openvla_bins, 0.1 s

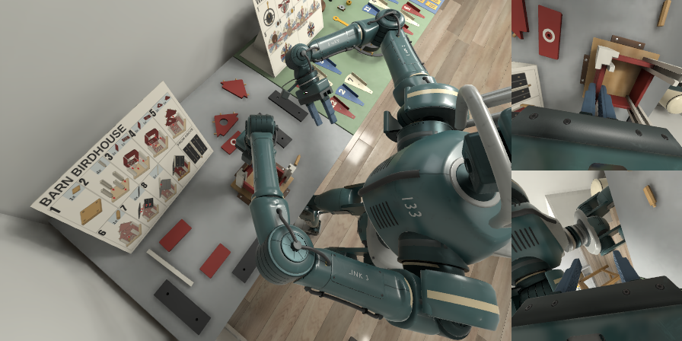R 221 -159 779, 47 84 27, -40 -8 91, 59. L -10 -25 783, -10 37 92, 79 59 -15, 7. Base. Camera 819, 10 -37 -92

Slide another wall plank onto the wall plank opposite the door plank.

128 128 128 128 128 128 136 128 128 129 128 128 128 0 128 128 128
